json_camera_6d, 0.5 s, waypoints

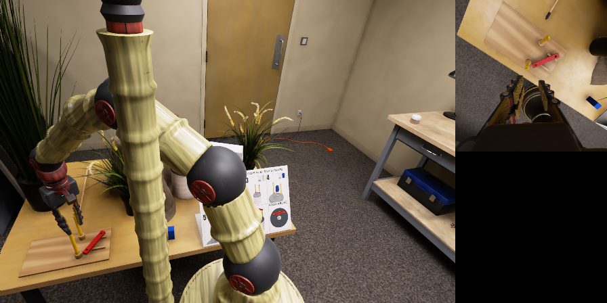R -537 250 898, -7 84 54, 59 -41 70, 33. Base. Camera 943, 7 -84 -54
{"arm": {"position": [-0.537, 0.250, 0.898], "rotation": [-0.805, -0.366, 0.468, 0.590, -0.406, 0.698], "gripper": 0.033}, "base": [0.000, 0.000, 0.000]}

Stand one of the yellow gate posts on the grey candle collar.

{"arm": {"position": [-0.563, 0.255, 0.911], "rotation": [-0.783, -0.388, 0.487, 0.618, -0.390, 0.683], "gripper": 0.033}, "base": [0.000, 0.000, 0.000]}
